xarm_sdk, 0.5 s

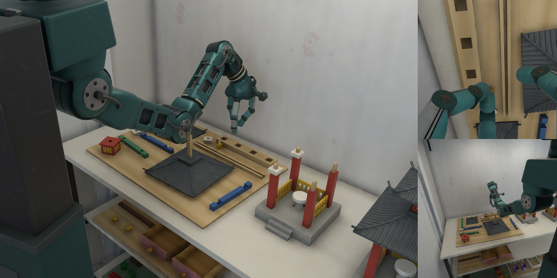R 622 -138 140, 0 0 -100, -60 80 0, 23, tips 0 -6 153, 40 23 153, -6 3 154. Base. Camera -465 -523 732, 79 36 -50, 42 -91 2
arm.set_servo_cartesian([622.2, -138.2, 140.2, 179.8, -0.1, -143.1])
arm.set_gripper_position(130)
arm.move_thumb(0.0, -5.9, 153.2)
arm.move_index(40.2, 23.2, 152.8)
arm.move_middle(-5.6, 3.3, 153.6)
base.move(0.0, 0.0, 0.0)

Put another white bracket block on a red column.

arm.set_servo_cartesian([674.7, -27.8, 105.6, 179.9, 0.0, -131.5])
arm.set_gripper_position(159)
arm.move_thumb(0.0, 6.8, 146.1)
arm.move_index(40.2, 23.3, 152.7)
arm.move_middle(10.6, -6.3, 142.6)
base.move(-0.1, 0.0, 0.0)
